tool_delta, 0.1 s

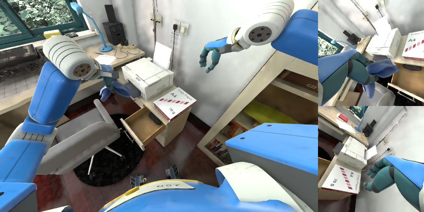R 205 260 424, -3 100 9, -30 -10 95, 25, tips 15 27 124, 21 66 125, 4 67 125. L -199 315 352, 0 100 5, 10 5 -99, 10, tips 15 -31 125, 21 -56 125, 4 -57 126. Base. Head -12 52. Camera 1339, 0 78 62, 100 0 0

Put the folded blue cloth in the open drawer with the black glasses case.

R500498521500500500499t500500500i500500500m500500500 L500501521500500500498t500499500i500501499m500500500 E501500
